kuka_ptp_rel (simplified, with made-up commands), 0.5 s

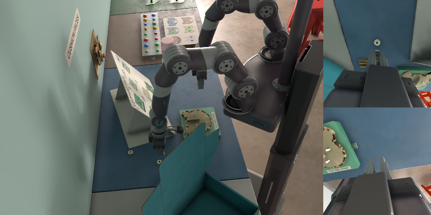R joints -27 26 44 96 0 15 -9, 356 -38 101, 0 0 -100, 58 -81 0, 20. L joints 45 32 38 98 -2 11 -14, 299 427 82, 0 1 -100, 48 -88 -1, 12. Torso joints 873. Base. Camera -261 1121 1229, 44 -57 -70, -83 -56 -6

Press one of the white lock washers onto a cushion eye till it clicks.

R: PTP_REL {A1 -0.03, A2 -0.04, A3 0.03, A4 0.05, A5 -0.02, A6 -0.06, A7 0.05}
L: PTP_REL {A1 -15.74, A2 -9.97, A3 9.50, A4 12.68, A5 -0.05, A6 -12.24, A7 15.32}
L: GRIP(0.0)
